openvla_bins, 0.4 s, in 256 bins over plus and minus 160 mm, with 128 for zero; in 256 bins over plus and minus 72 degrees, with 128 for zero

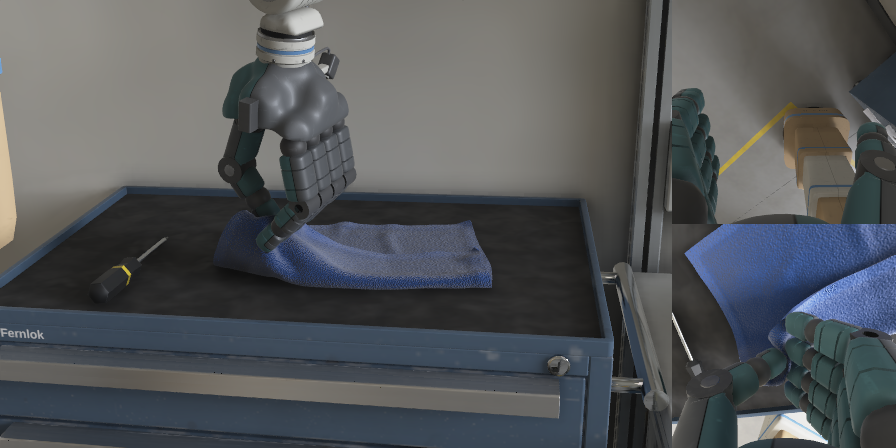R -64 -11 1061, -7 89 45, 89 26 -38, 0, tips 0 -11 176, 43 12 181, 14 12 181, -14 12 181, -43 12 181. L -923 42 924, 3 95 32, 82 -20 53, 156, tips 0 97 180, 43 -93 183, 14 -93 183, -14 -93 183, -43 -93 183. Camera 407, -3 -95 -32

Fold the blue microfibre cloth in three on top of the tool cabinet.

126 127 147 127 129 128 0 128 128 128 128 128 128 128 128 128 128 128 128 128 128 128 128 128 128 128 128 128 255 128 128 128 128 128 128 128 128 128 128 128 128 128 128 128
